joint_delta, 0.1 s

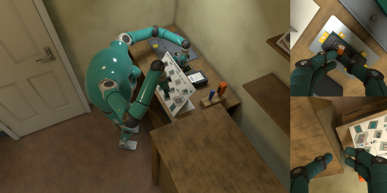R joints 102 79 -41 111 109 -113 -42, 391 -256 1236, 26 2 -97, -23 97 -4, 22, tips 0 -20 145, 12 19 146, -12 19 147. L joints 63 61 -47 89 -101 91 107, 515 299 890, 3 -5 -100, 34 94 -4, 6, tips 0 13 146, 12 -11 146, -12 -11 147. Torso joints 475. Base. Camera 379 -1019 2275, -9 57 -82, 99 11 -3

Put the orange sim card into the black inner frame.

R500500500500500500500501t500500500i500499500m500500500 L500500500500500500497501t500501500i500499500m500499500 B500500500
